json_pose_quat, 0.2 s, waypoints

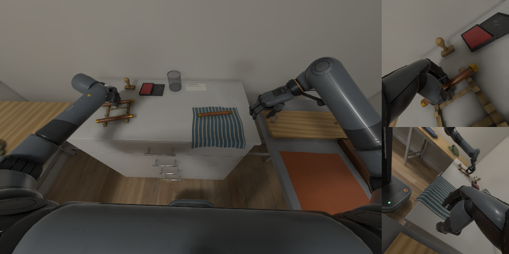R 492 -295 968, 0 0 -100, -1 100 0, 43, tips 17 17 124, 26 77 125, 6 76 124, -13 40 67. L 638 440 881, -2 0 -100, -97 -24 1, 21, tips 17 -27 124, 25 -65 125, 6 -65 125, -13 -40 67. Base. Head 2 55. Camera 122 2 1395, 57 2 -82, 3 -100 0
{"right": {"position": [0.492, -0.295, 0.968], "rotation": [0.000, 0.004, -1.000, -0.002], "gripper": 0.043, "thumb": [0.017, 0.017, 0.124], "index": [0.026, 0.077, 0.125], "middle": [0.006, 0.076, 0.124], "ring": [-0.013, 0.040, 0.067]}, "left": {"position": [0.638, 0.440, 0.881], "rotation": [0.004, 0.787, -0.617, -0.007], "gripper": 0.021, "thumb": [0.017, -0.027, 0.124], "index": [0.025, -0.065, 0.125], "middle": [0.006, -0.065, 0.125], "ring": [-0.013, -0.040, 0.067]}, "base": [0.000, 0.000, 0.000], "head": [0.032, 0.959]}

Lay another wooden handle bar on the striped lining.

{"right": {"position": [0.493, -0.295, 0.967], "rotation": [-0.005, 0.004, -1.000, -0.008], "middle": [0.006, 0.078, 0.124], "ring": [-0.013, 0.039, 0.067]}, "left": {"position": [0.638, 0.441, 0.879], "rotation": [0.001, 0.784, -0.620, -0.003], "gripper": 0.014, "thumb": [0.017, -0.032, 0.123], "index": [0.024, -0.060, 0.125], "middle": [0.006, -0.060, 0.125], "ring": [-0.013, -0.040, 0.066]}, "head": [0.029, 0.957]}
